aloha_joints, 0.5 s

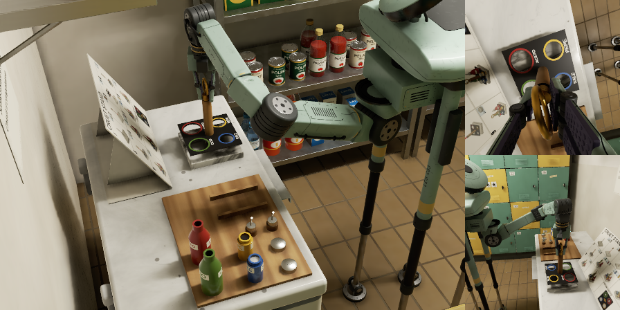R joints -15 111 69 87 69 111 29, 649 -265 211, 0 0 -100, -95 32 0, 20. Torso joints 610. Camera 982 1162 1181, -21 -74 -64, -95 31 -4
[-0.269, 1.930, 1.201, 1.521, 1.206, 1.929, 0.508, 0.17, 0.610]

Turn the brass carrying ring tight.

[-0.271, 1.929, 1.199, 1.523, 1.208, 1.931, 0.517, 0.42, 0.610]
